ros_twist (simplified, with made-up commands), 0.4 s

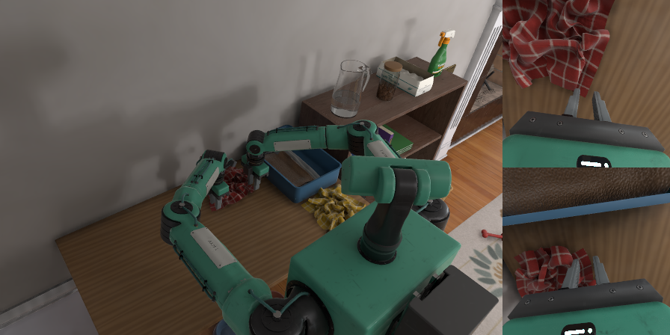R 707 -219 37, 1 1 -100, -100 -1 -1, 26. L 712 -40 36, 0 -1 -100, -100 0 0, 25. Base. Camera -177 554 1158, 57 -49 -66, -62 -78 4

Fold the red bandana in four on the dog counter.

right_twist: {linear: {x: 0.000, y: 0.000, z: -0.037}, angular: {x: 0.00, y: 0.00, z: 0.00}}
right_gripper: {position: 0.026}
left_twist: {linear: {x: 0.001, y: -0.001, z: -0.037}, angular: {x: 0.00, y: 0.00, z: 0.00}}
left_gripper: {position: 0.025}
cmd_vel: {linear: {x: 0.000, y: 0.000}, angular: {z: 0.000}}
